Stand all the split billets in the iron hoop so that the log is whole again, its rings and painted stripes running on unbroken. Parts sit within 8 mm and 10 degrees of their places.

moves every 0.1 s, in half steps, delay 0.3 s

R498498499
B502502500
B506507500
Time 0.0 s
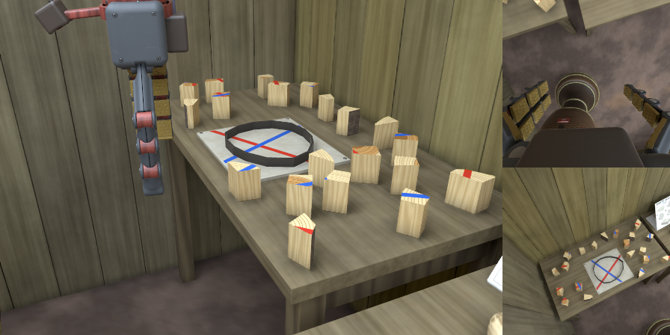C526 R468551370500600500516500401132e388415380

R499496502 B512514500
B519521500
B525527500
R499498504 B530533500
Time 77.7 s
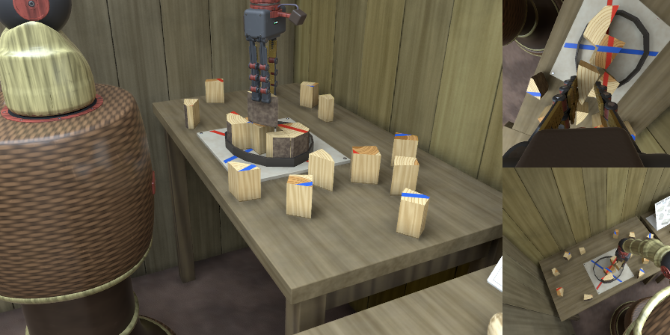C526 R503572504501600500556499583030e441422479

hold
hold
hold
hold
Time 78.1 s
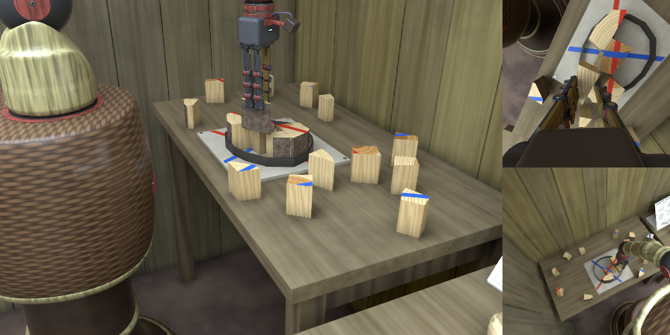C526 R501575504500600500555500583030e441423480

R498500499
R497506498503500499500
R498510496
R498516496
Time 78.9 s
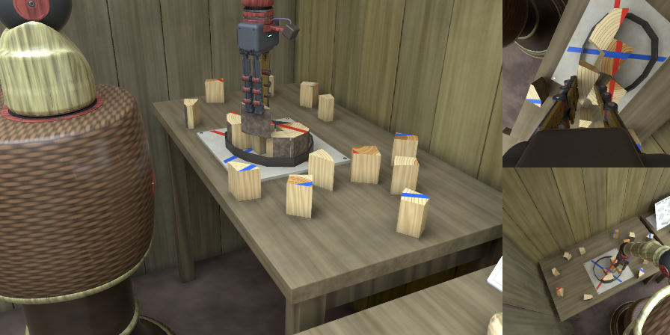C526 R501579504500600501556499583030e443424480

R497530501
R498526496
R501522496
R501518496
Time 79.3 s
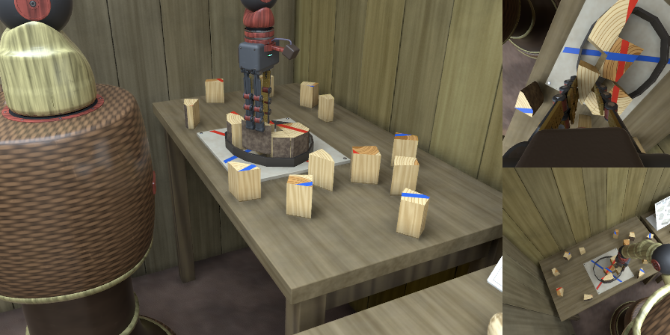C526 R501589505500600501555499583030e450429483

R501512496
R499506497
R498500499
R497498498
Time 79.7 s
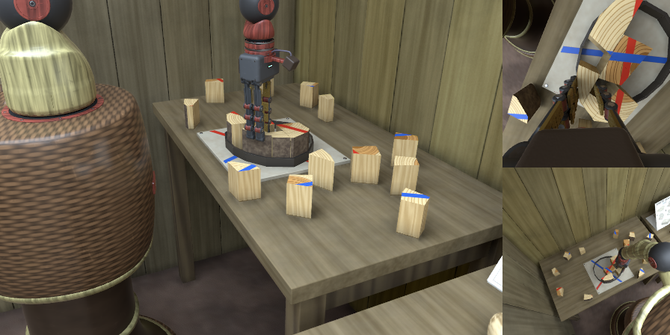C526 R501594504500600501555499583030e454433484

hold
hold
R498498499500500500510
R498498499500500500506
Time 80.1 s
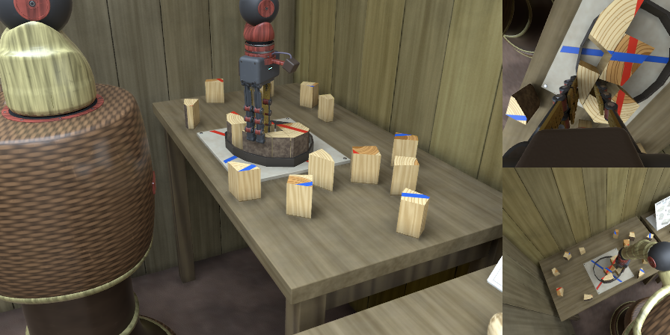C526 R501595504501600501555498583030e455433485

hold
hold
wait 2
R498484496
R498462496
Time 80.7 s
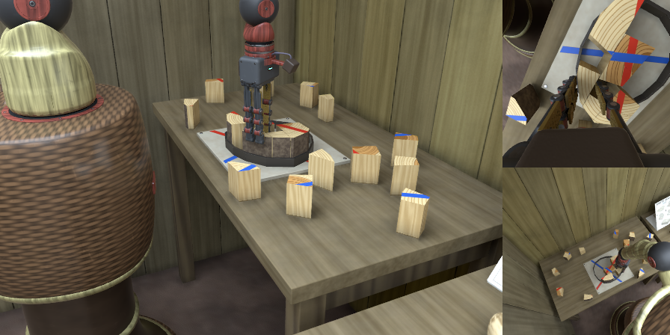C526 R501595504500600501555499583036e455433485

R499446512
R500444540500502500500
R503458572500504500517
R506480593500506500500
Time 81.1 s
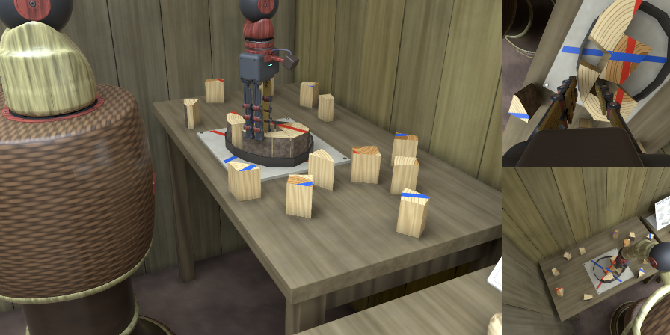C526 R501592504501600501555498583036e452431484

R504496603502510501500
R504500606502514501500
R502498605502516501500
R502498605502516501500
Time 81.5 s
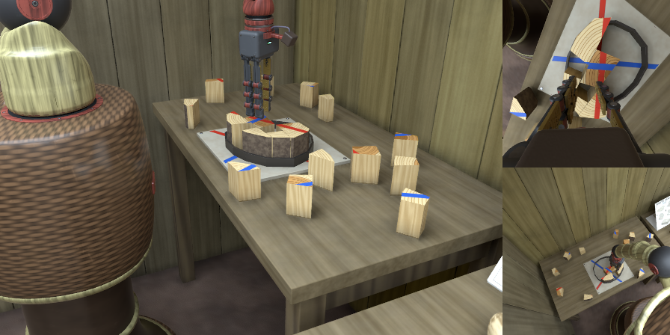C526 R502584518501600501558498582036e448429489

R502498605503516499500
R504498606503516499500
R504498606503518499500
R504498606502518501500
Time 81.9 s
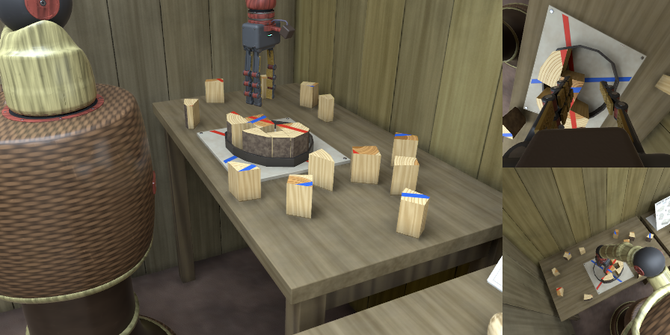C526 R504584541501600500567499575053e450433500

R504498606502516501500
R504498606503516499500
R502498605503516499500
R504496603503516499500
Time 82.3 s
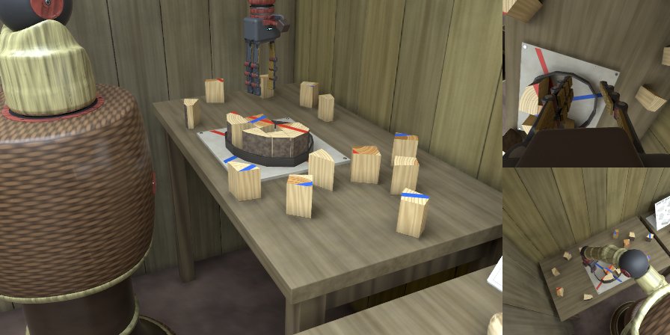C526 R505584564501600500575499566053e452439513

R505496604503518499500
R505496604502518501500
R502498605500516500500
R502498605501514498500
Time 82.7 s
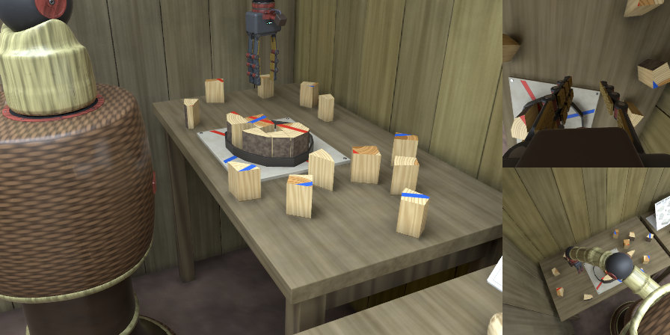C526 R507585587501600500583499556053e454447525

R502496602503514499500
R503494600503512499500
R502498590503508499500
R501502578
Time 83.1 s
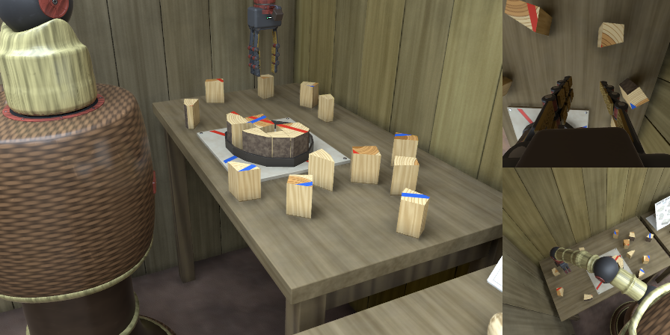C526 R508585611500600499589500545053e455459538

R502508554
R501514532
R498514513
hold
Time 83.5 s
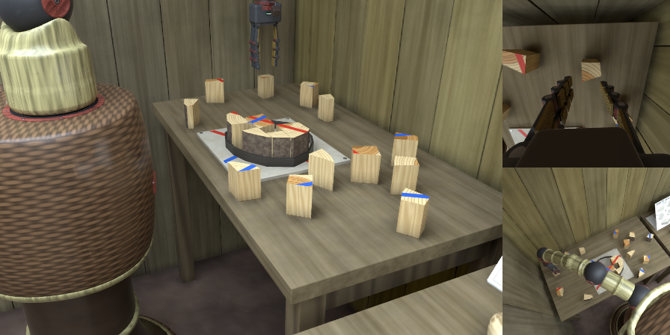C526 R509586631500600499592500540053e456474549

hold
hold
hold
R497516498
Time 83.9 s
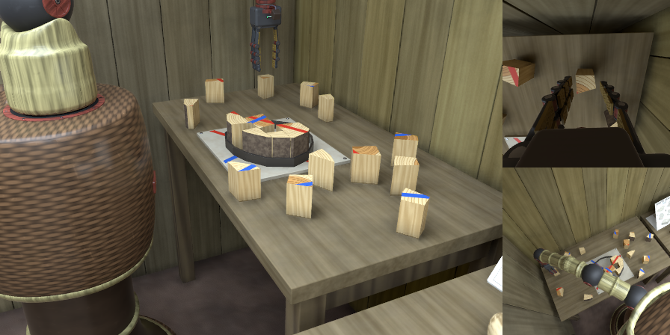C526 R510589636500600500592500540053e457480552

R497532498
R498536496
R499524497501502498485
R498510496
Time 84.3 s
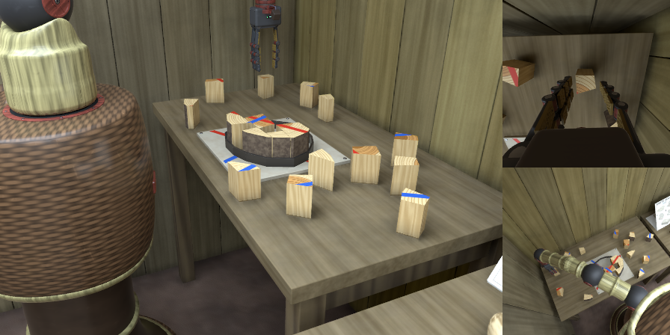C526 R510590636500600501592499540053e457480552

hold
hold
hold
hold
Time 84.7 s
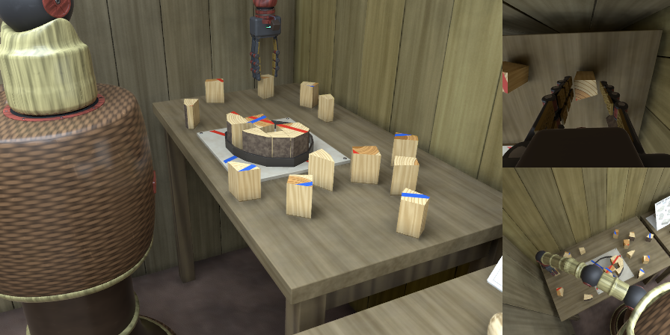C526 R510596636501600500592499539053e457484553

hold
hold
R498492496
R498474496
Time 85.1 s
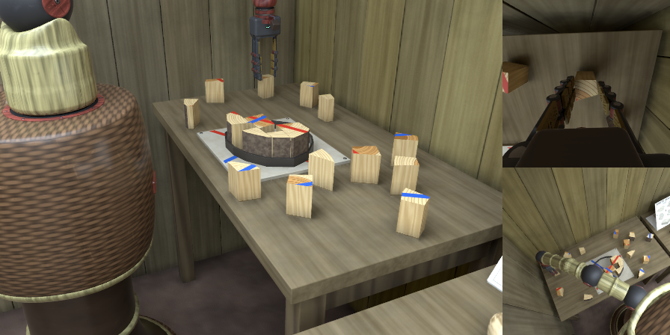C526 R510596636501600500592499539043e457484553

R498448492
R498422477500506500500
R499408458500516500500
R499412437500534500500
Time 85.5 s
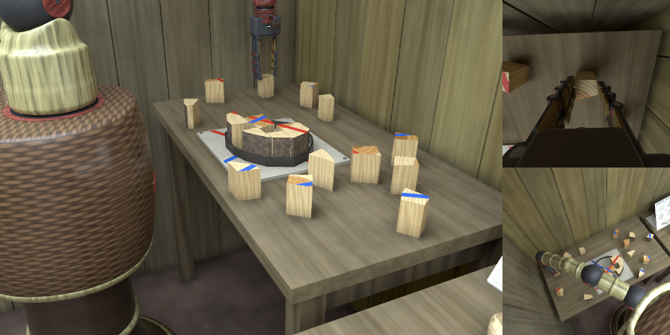C526 R510595636501600500592499539043e457483553

R499426418499552502500
R501448405499568502500
R501462397499582502500
R500476392499590502500
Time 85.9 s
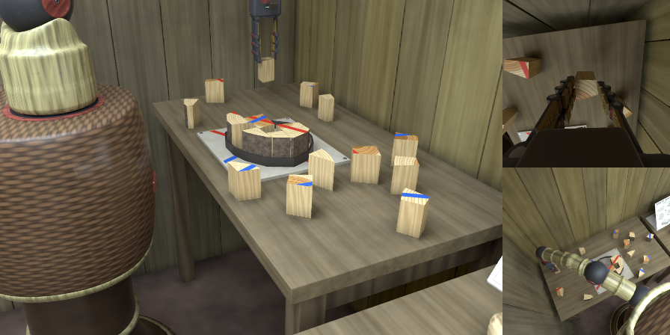C526 R509578628501600501596498527043e455466545

R498484391499592502500
R498490391499592502500
R498492391499592502500
R499494389499592502500
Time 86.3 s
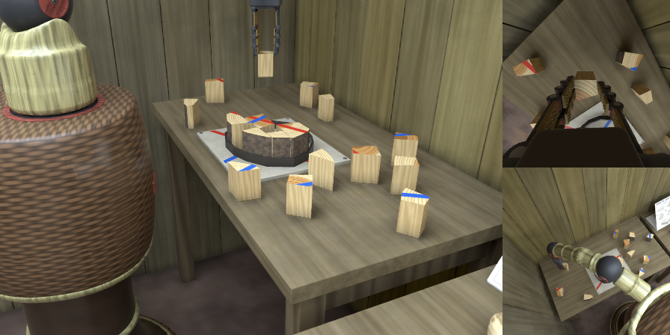C526 R509570607501600501595499470043e453449532

R499496389499592502500
R498496391499592502500
R498496391499592502500
R498496391497592501500
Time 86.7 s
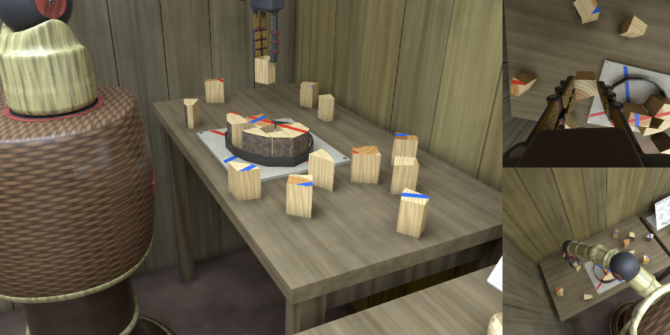C526 R509569583501600501554500416043e451439518

R496496390497592501500
R498496391498592499500
R498496391500592500500
R498496391499590502500
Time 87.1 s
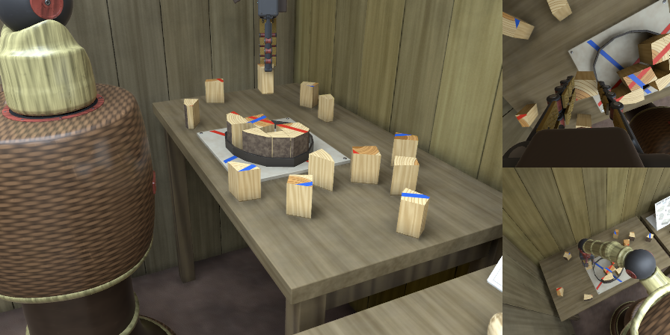C526 R508569560500600501488501401043e448431506

R501496390499582502500
R500496392497568501500
R501496397498550499500
R499500411498530499500
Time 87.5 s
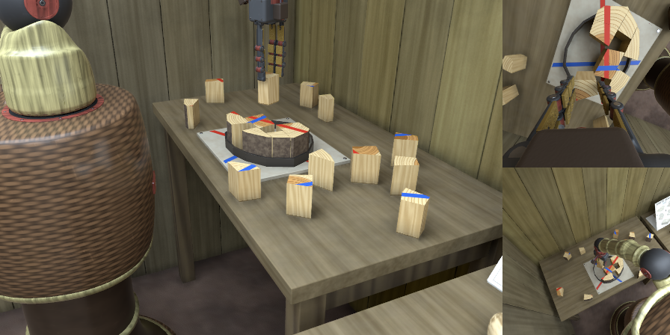C526 R508569537500600501428501430043e445426493

R500506428498516499500
R499516454
R501520477
R499514490
